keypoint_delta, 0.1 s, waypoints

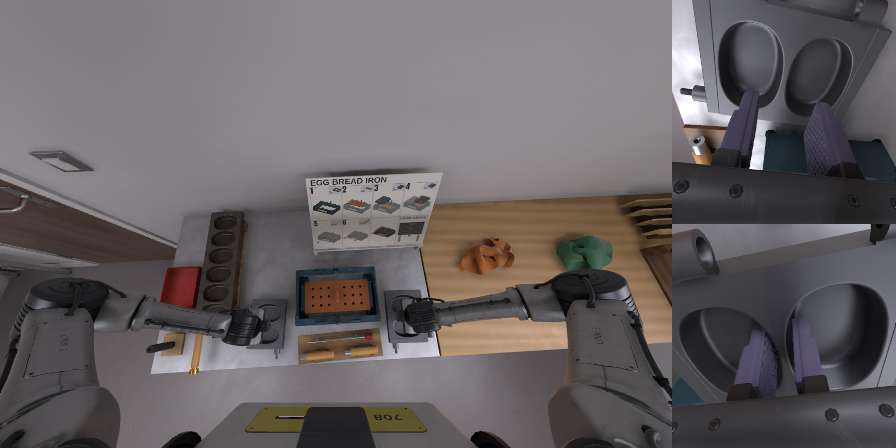R 238 828 -13, 1 100 0, 2 0 -100, 17. L -250 818 -41, 0 100 0, 1 0 100, 40. Base. Head 0 69. Camera 915, 0 93 36, 100 0 0

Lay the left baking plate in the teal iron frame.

R474461508499500484498501517 L500500500499501500501501500 B500500500 E498499
